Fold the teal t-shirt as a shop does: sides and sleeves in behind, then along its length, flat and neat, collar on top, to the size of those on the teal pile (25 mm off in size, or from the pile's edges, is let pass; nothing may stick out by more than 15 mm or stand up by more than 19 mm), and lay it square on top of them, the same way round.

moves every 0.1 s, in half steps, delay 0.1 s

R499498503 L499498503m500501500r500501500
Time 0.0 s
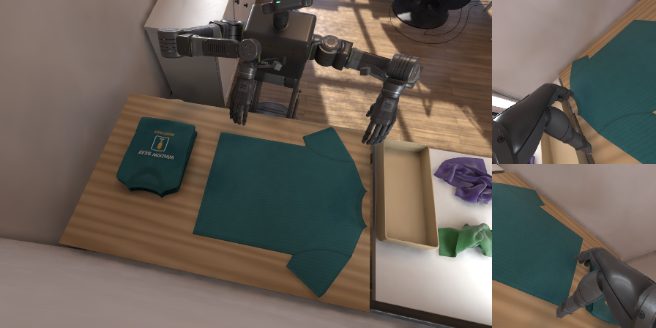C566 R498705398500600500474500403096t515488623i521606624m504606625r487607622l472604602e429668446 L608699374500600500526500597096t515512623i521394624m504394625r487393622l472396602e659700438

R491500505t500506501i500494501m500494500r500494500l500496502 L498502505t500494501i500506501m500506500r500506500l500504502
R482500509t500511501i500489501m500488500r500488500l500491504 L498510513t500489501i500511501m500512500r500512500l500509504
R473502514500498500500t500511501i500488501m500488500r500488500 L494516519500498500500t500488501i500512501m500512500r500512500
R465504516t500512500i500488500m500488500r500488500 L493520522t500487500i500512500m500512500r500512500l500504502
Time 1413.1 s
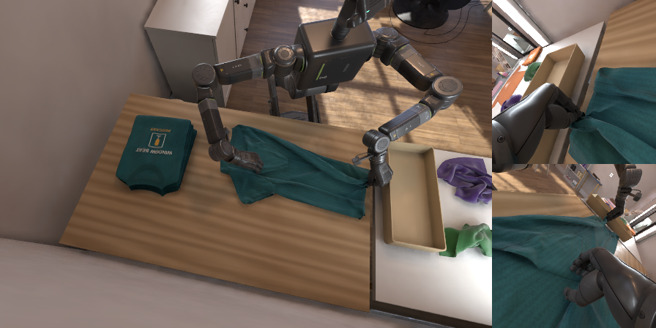C566 R502762364506600501600494506036t515521624i521572625m504572625r488573622l473575610e456698430 L629755341500600500444500583000t512452623i522453625m501449627r487453622l472451610e680690406

hold
hold
hold
R504500503t500505500i500496500m500495500r500495500l500497500
R505500502499500498500
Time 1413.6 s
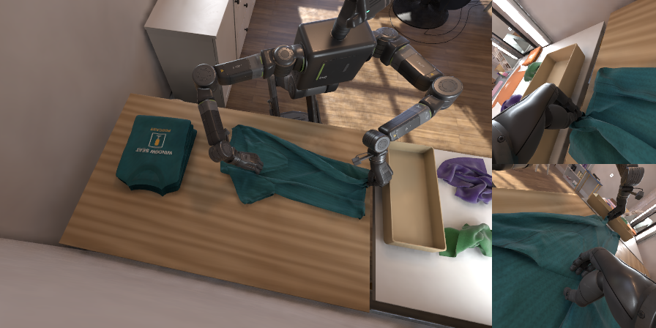C566 R502764364506600501600494506036t515521624i521572625m504572625r488573622l473575610e457698430 L629755341500600500444500583000t512452623i522453625m501449627r487453622l472451610e680690406

R508500502i500496500m500495500r500495500l500497500
R508500502501500497500t500504500i500496500m500495500r500495500l500496500
R506498503500500496500i500496500m500495500r500495500l500495500
R505500502500500496500t500504500i500496500m500495500r500495500l500495500
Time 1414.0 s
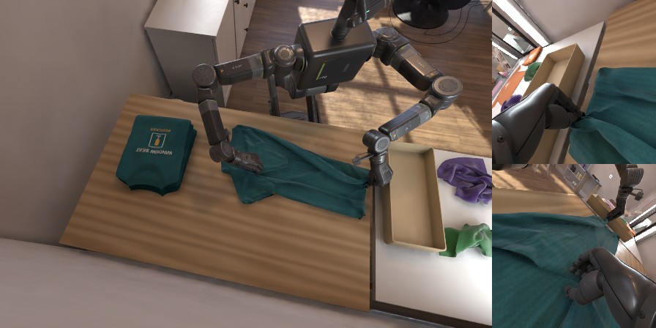C566 R503764364508600501600492506026t515525624i521567625m504566625r488567622l472571610e457698430 L629755341500600500444500583000t512452623i522453625m501449627r487453622l472451610e680690406

R505500502500500496500t500504500i500495500m500495500r500495500l500494500
R508500502t500504500i500495500m500495500r500495500l500494499
R508500502500500496500t500504500i500495500m500495500r500495500l500494499
R508500502t500505500i500495500m500494500r500495500l500494500
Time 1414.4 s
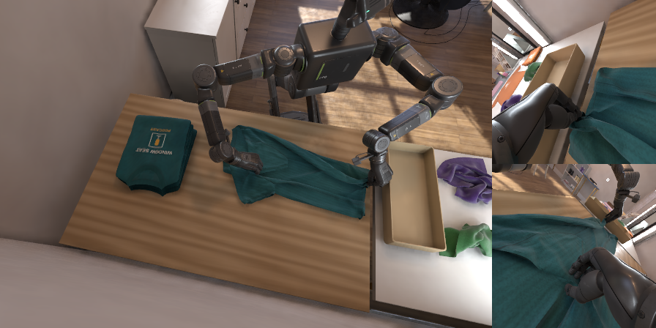C566 R504764364510599501599490506018t515529624i521562625m504561626r488560622l472564609e457699430 L629755341500600500444500583000t512452623i522453625m501449627r487453622l472451610e680690406

R506500503t500505500i500495500m500494500r500495500
R506500503t500505500i500495500m500494500r500494500l500495500
R506500503t499506500i500495500m500493499r500494500l500494500
R508500502t499506500i500494500m500493499r500494500l500494500
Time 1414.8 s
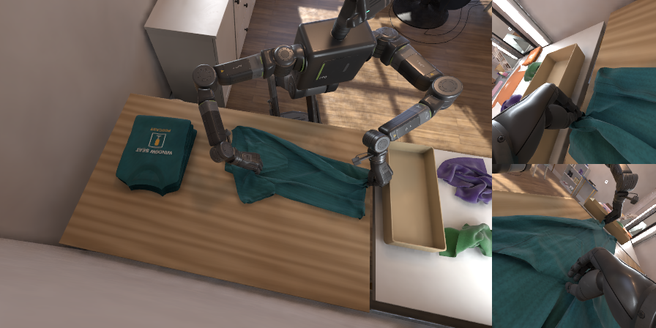C566 R506764364512599501599488506008t516532625i521556626m504555626r487554622l472558609e457699430 L629755341500600500444500583000t512452623i522453625m501449627r487453622l472451610e680690406

Rt499507499i500494499m500493499r500495500l501494500
Rt500508499i500493498l501495500
hold
Rt501517494i499492497m501494497
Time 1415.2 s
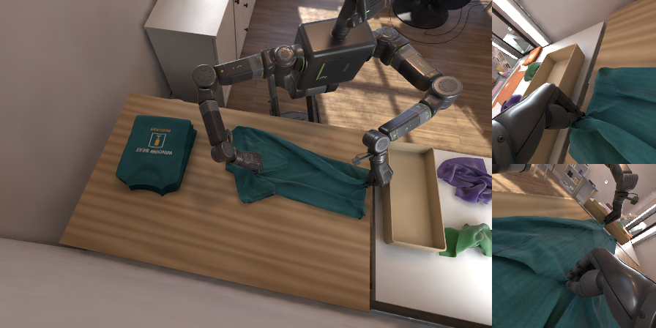C566 R507763364512599501599488506000t515535626i521550625m503550627r487547622l472550610e457699429 L629755341500600500444500583000t512452623i522453625m501449627r487453622l472451610e680690406

Rt503531487i498485494m501490495
Rt505540479i497479490m502487493
hold
hold
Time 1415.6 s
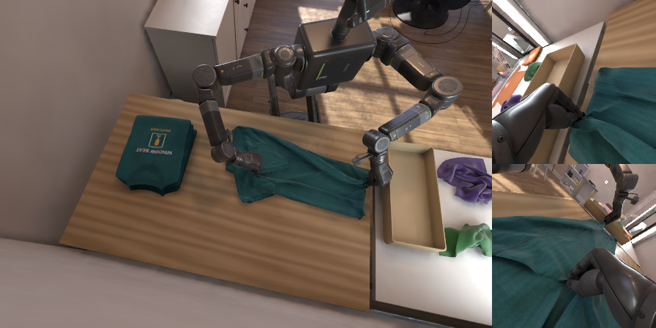C566 R507764364512599501599488506000t515538625i520551626m502548626r487547622l473549609e457699429 L629755341500600500444500583000t512452623i522453625m501449627r487453622l472451610e679690406

Ri498478489
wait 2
R499492503
R499486503t505538480
R502480504501502502500
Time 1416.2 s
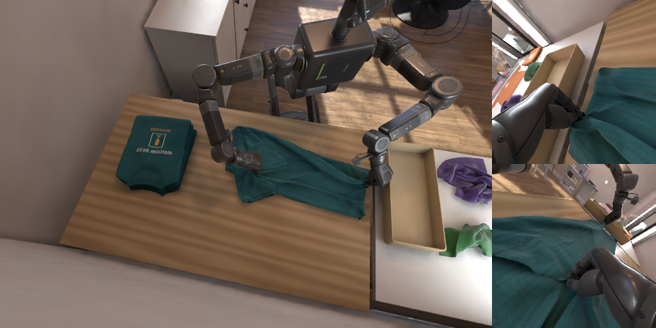C566 R507763364512599501599488506000t515539625i521551626m502547625r487547622l473549609e457699430 L629755341500600500444500583000t512452623i522453625m501449627r487453622l472451610e680690406

R503476505i498477489
R503474505499502503500
R502474508499504503500
R503472510499506503500
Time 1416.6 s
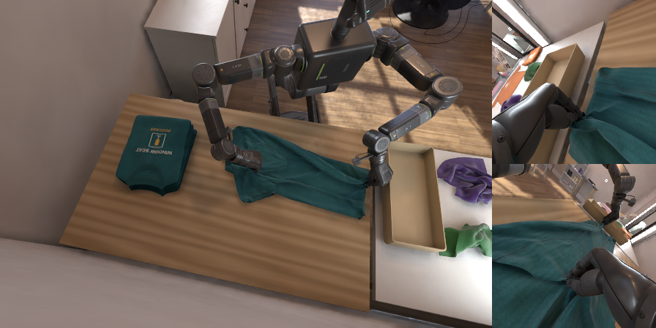C566 R507758365511599501599489505000t516539625i521551626m502546625r487547622l473549609e456698432 L629755341500600500444500583000t512452623i522453625m501449627r487453622l472451610e680690406

R504472512
R505472513499504503500
R506474515501506502500
R506476515501506502500
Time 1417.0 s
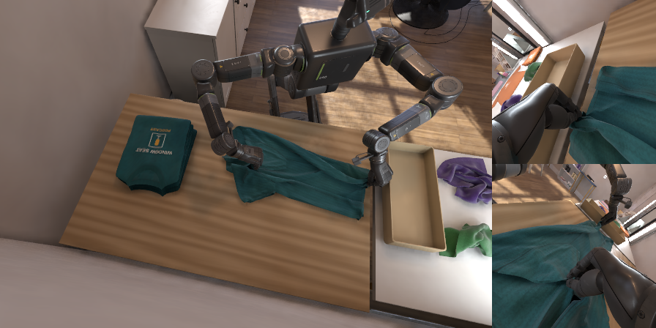C566 R507754367509600500600491502000t516539625i521551626m502546625r487547622l473549609e455697435 L629755341500600500444500583000t512452623i522453625m501449627r487453622l472451610e680690406

R505478513
R505482513499502503500
R506486511
R504490507500502500500
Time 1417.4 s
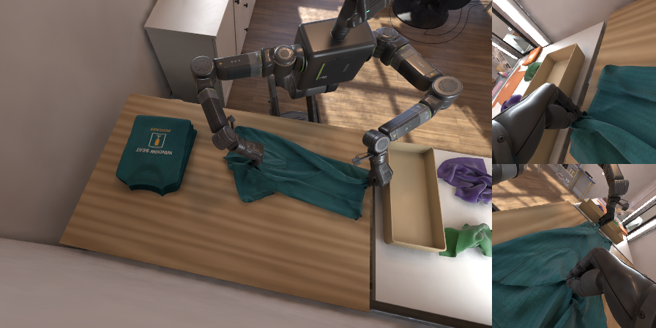C566 R508749369507600500600493498000t516539625i521551626m502546625r487547622l473549609e455696438 L629755341500600500444500583000t512452623i522453625m501449627r487453622l472451610e680690406

hold
hold
hold
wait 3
R500502500
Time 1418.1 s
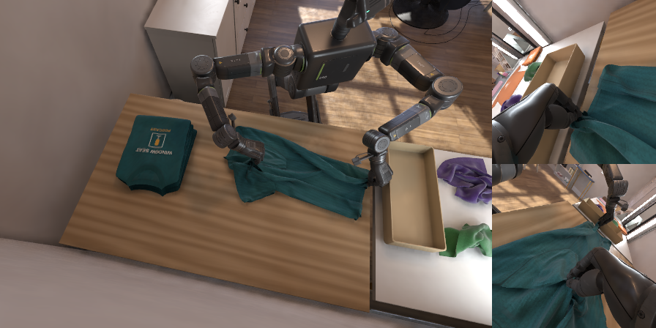C566 R508749370508600500600492498000t516539625i521551626m502546625r487547622l473549609e454696438 L629755341500600500444500583000t512452623i522453625m501449627r487453622l472451610e680690406

R500506496500498500500
R498510492
R498512492499496498500
R498514492
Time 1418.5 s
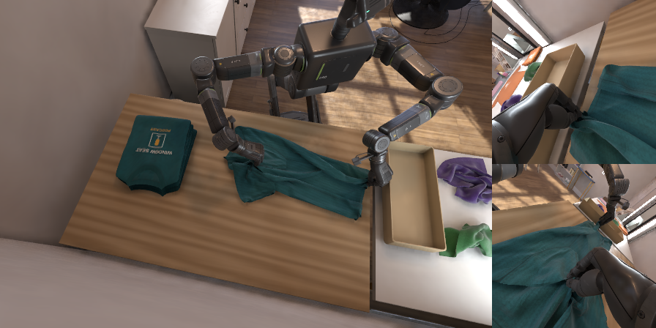C566 R508751368508600500600492499000t516539625i521551626m502546625r487547622l473549609e455696437 L629755341500600500444500583000t512452623i522453625m501449627r487453622l472451610e680690406

R498516492499496498500
R498516492499496498500
R498518492499496498500
R499518494499496498500
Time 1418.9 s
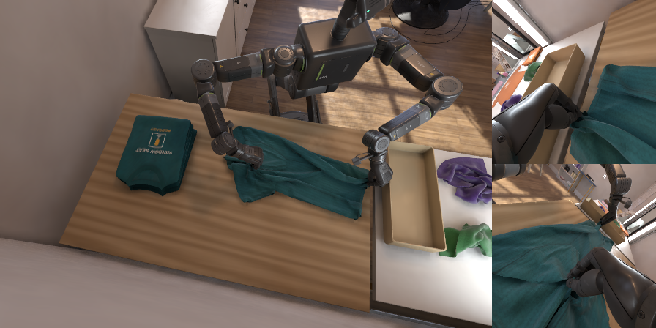C566 R507755366510600500600490502000t516539625i521551626m502546625r487547622l473549609e455697434 L629755341500600500444500583000t512452623i522453625m501449627r487453622l472451610e680690406

R497520495501496497500
R498518496
R501518497500498500500
R502516499499498498500
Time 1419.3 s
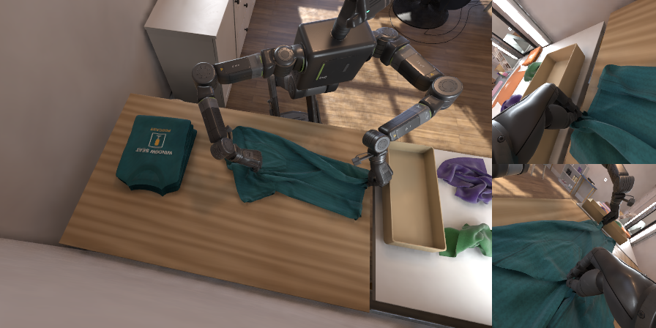C566 R506759365511599501599489504000t516539625i521551626m502546625r487547622l473549609e456698431 L629755341500600500444500583000t512452623i522453625m501449627r487453622l472451610e680690406

R500516500499498498500
R500512500499498498500
R500510500
R501506502
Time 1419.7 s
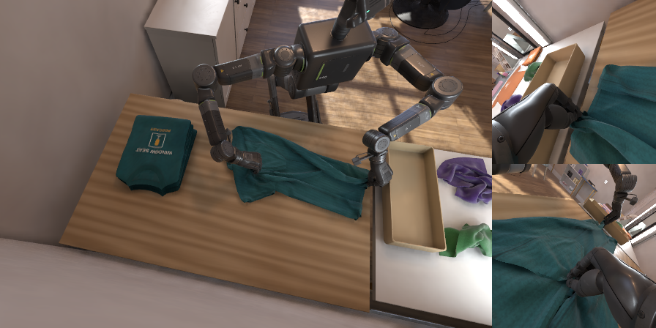C566 R506763364512599501599488506000t516539625i521551626m502546625r487547622l473549609e457698430 L629755341500600500444500583000t512452623i522453625m501449627r487453622l472451610e680690406

hold
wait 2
R501502502501500502500l500501500
R498502501502500504500t503526488i499488495m502498498r499507501l499505500
R496502502500500504500t500501497i500506499m501514500r499515501l498514501
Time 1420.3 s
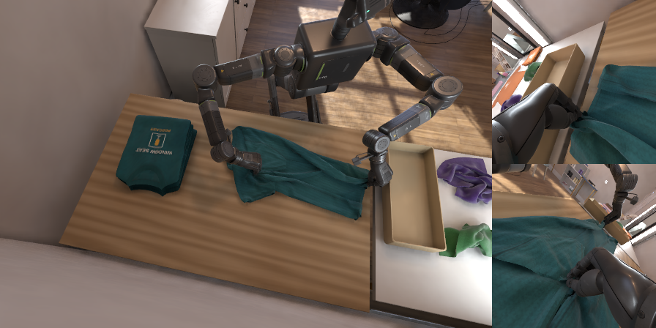C566 R506763364512599501599488506000t516539625i521551626m503546625r487547622l473549609e457699430 L629755341500600500444500583000t512452623i522453625m501449627r487453622l472451610e679690406

R494502501500500504500t499484500i500518501m500521501r499523500l499523500
R495500503500500504500t499480500i499519500m501524501r500518500
R496498502500500504500t499479501i499520499m501521501r502512498l501511499
R496500502500500504500t500484500i499513497m502515499r502511498l501505499
